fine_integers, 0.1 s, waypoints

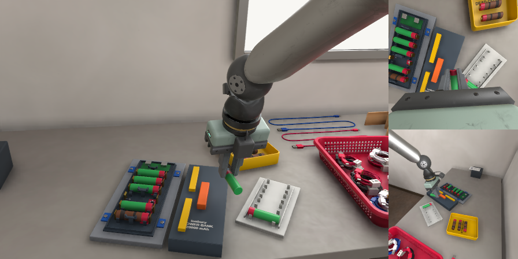R 418 -374 915, 3 -26 -97, -99 -11 0, 16. Camera 604 216 1301, -17 -89 -43, -98 17 3
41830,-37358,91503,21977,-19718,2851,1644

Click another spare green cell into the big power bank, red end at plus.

43666,-37640,91476,19396,-21982,2573,44
